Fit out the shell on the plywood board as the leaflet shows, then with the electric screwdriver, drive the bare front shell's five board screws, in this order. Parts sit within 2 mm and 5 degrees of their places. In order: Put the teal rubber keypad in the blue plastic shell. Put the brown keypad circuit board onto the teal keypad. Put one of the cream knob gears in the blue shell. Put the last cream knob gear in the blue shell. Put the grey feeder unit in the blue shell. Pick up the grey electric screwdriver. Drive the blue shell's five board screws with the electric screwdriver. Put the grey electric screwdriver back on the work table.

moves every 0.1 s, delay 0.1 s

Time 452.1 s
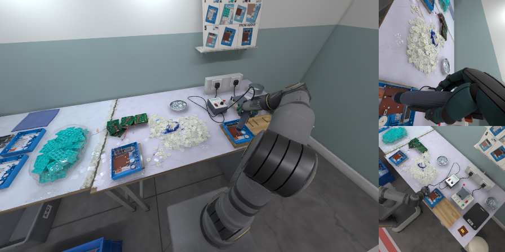C545 R566597367516589542408498539032t513514605i520558605m506558605e534549279 E483545

hold
hold
hold
hold
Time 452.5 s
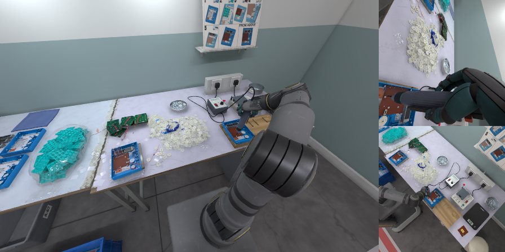C545 R566597367516589542408498539032t513514605i520558605m506558605e534549279 E483545

hold
hold
hold
hold
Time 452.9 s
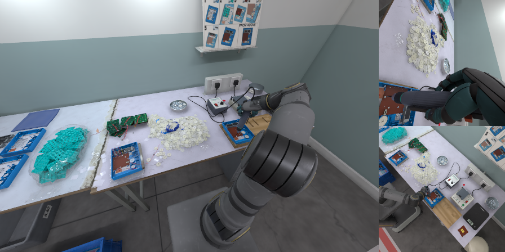C545 R566597367516589542408498539032t513514605i520558605m506558605e534549279 E483545

hold
hold
hold
Rt500516497m499493497
